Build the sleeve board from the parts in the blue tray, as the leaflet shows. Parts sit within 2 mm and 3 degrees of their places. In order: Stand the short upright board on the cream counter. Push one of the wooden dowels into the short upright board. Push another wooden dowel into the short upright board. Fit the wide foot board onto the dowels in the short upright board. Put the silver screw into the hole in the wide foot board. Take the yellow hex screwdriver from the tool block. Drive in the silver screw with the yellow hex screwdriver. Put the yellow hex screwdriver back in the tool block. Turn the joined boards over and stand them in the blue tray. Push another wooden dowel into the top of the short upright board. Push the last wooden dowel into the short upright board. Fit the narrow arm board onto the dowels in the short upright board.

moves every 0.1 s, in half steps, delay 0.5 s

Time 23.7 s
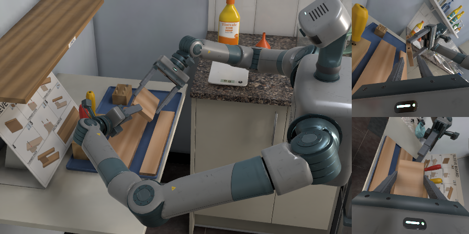C534 R471748630438558447427433513090e583742702 L464744613547528584566426488045e483732488

L546522571e506510552
L545522573
L542520567
L535518555
L522510534
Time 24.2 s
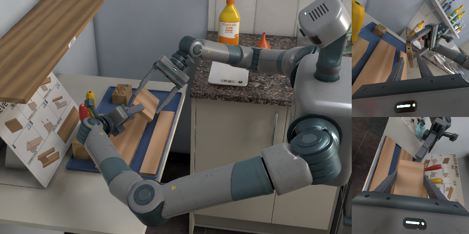C534 R471748630438558447427433513090e583742702 L466746616546528584566426488045e484733490

L511504516
L505500503
L504498498500500500460
L504498498500500500460
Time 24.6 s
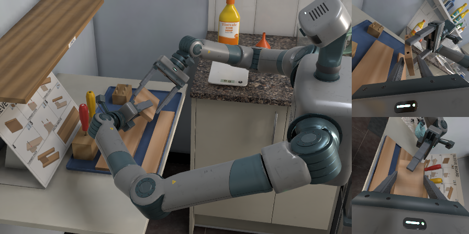C534 R471748630438558447427433513090e583742702 L473750629546528584566426488045e485735498

L502498497500500500461
hold
hold
hold
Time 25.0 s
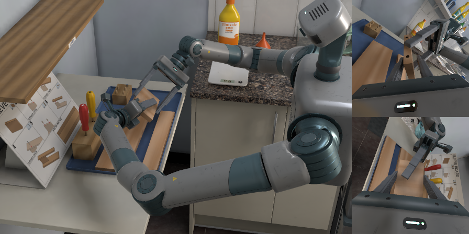C534 R471748630438558447427433513090e583742701 L475751633546528584566426489045e485736501

R501498498500502500522
hold
hold
hold
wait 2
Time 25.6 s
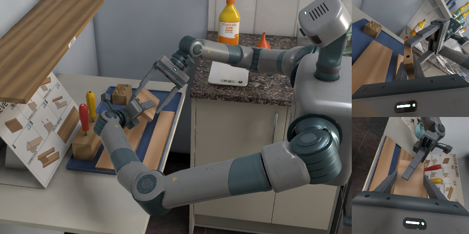C534 R471748630438558446427433513090e583742702 L476752633546528584566426489018e485736501

R502498497
hold
hold
hold
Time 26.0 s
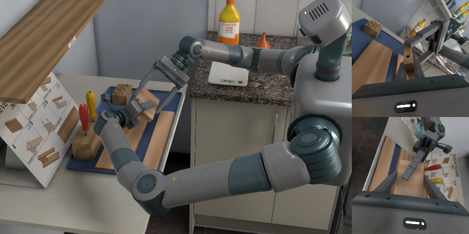C534 R471748630438558447427433513095e583742701 L476752633547528584566426489018e485736502

R514488515
R525480536 L501496494502500501500
R538472566 L499502478502500508500
R541472587500502500500 L495508458503500518500
R534476596498506499500 L490514431506500529500
R521486594495512497500 L486518413506500536500
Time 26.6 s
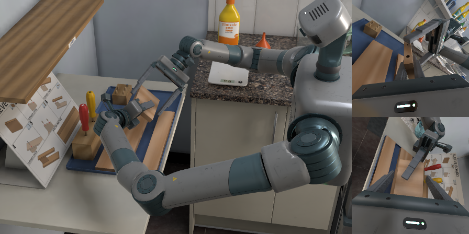C534 R471748630438558447427433513112e583742702 L476752633546528584566426489018e485736501

R500496579488520493500 L482522401509500540500
R481504563485530491490 L479522397508502542500
R467510552481536489500 L479524397509502545500
R461512547479540488470 L480524396509502545500
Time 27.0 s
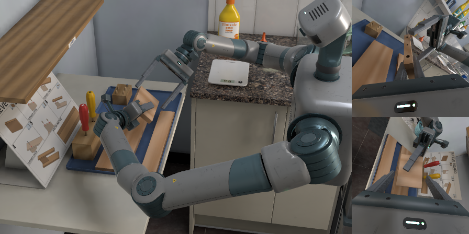C534 R476745639438557447427433514112e591736706 L475752631545529584569428488018e485736498

R460514544479542485500 L480524396509500545500
R460514539479544485467 L479520395509500545500
R460514539479544488500 L479520395509500545500
R460514539479542488482 L479520395509502545500
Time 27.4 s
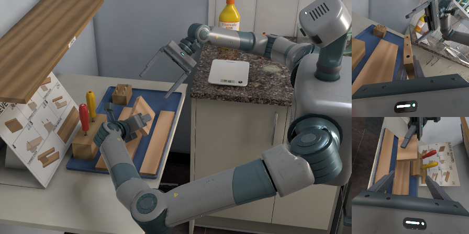C534 R477744653435557450427437524102e599732709 L472756616538535586583445486018e486738482

R459512541479542488500 L481522394507502539500
R459510541478542487500 L481524391507502535500
R459510541478544487500 L481528387505500524500e546508414
R461508542479544485500 L481532382504500516500e546506418
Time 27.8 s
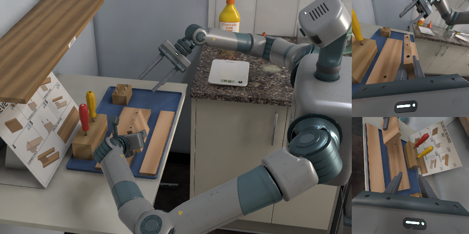C534 R470747661429557459430447548041e597733708 L469760599528540587594469484018e489739465

R461508542479544485500 L483534383e545506427
R461508542479544485500 L485538391
R461514542478544487500 L488542414
R460516544479544488500 L492544439
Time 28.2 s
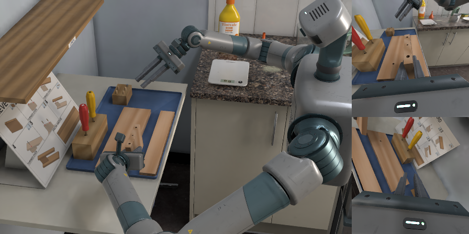C534 R463749668424558470441459569023e593736706 L465764582519542589598492483018e496741449

R463522543479544488500 L497544466
R463524543478544487500 L500538484
R467532541479542488500 L501530494
R469536537481538489500 L503520499
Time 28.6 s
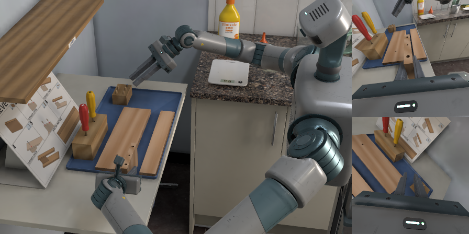C534 R456751675424562481457474586023e586739704 L462770563516542590598500483018e504742436

R476542530486532489500 L503510499
R482540522489524491500
R488528512
R494514506
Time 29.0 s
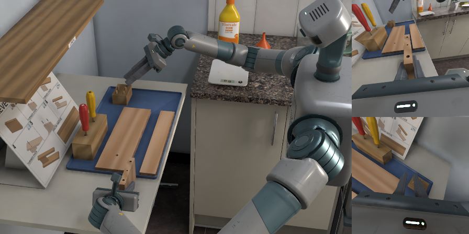C534 R450755682425566492479488597023e579741700 L461777556516541590598500483018e508745433

hold
R501498498500502500500
R501498498
hold
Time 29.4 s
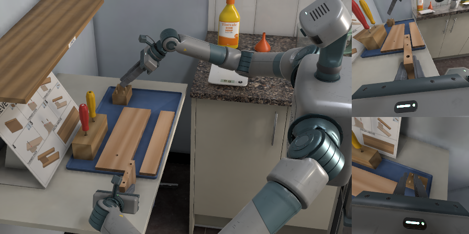C534 R445761688429570499497499600023e572744696 L461779556516542589598500483018e508746433

hold
hold
hold
hold
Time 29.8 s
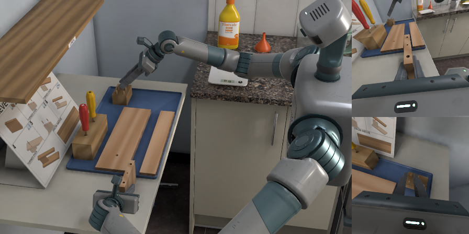C534 R444763689429571500500500600023e571745696 L461779556516542589598500483018e508746433

R501506498
R501514498
R501526498
R501530498
R503532499
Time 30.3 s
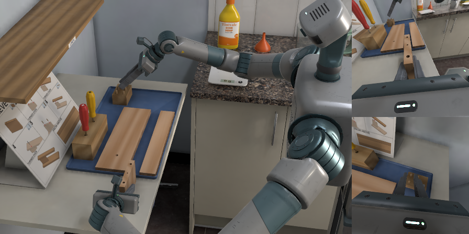C534 R444763689429571500500500600023e571745696 L461779556516542589598500483018e508746433

R503528499
hold
hold
R501500498
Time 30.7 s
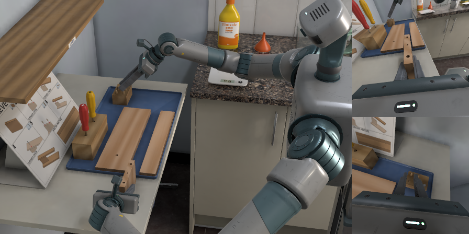C534 R444766689429571500500500600023e572746695 L461779556516542589598500483018e508746433

R501500498500500500477
hold
hold
hold
